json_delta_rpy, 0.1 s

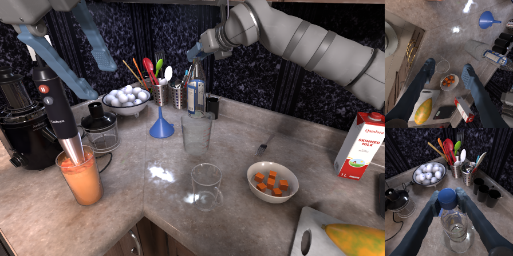R 777 -180 373, 84 27 -46, 31 -95 1, 23. L 475 64 421, 36 -22 -91, 79 -44 42, 52. Camera 107 -19 538, 82 -18 -54, -22 -98 0

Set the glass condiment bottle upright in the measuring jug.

{"right": {"position": {"x": 0.2, "y": 0.0, "z": -20.1}, "grip": 0.00}}
